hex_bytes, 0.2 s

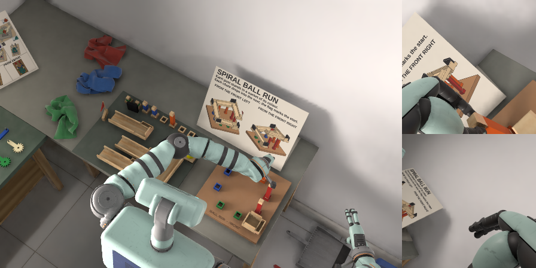R 486 1458 475, 1 82 57, 2 -57 82, 81, tips 13 -10 103, 18 89 104, 3 90 105. L 266 1652 770, 2 100 3, -52 3 -86, 8, tips 12 -24 104, 13 -50 106, 6 -38 53. Base. Camera 2501, 1 87 49, 100 -1 0

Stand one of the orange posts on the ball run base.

8008008008008008000008008008008008008008008008008057F87E4800800800E1080881E8037FE7E5805800800800800800800
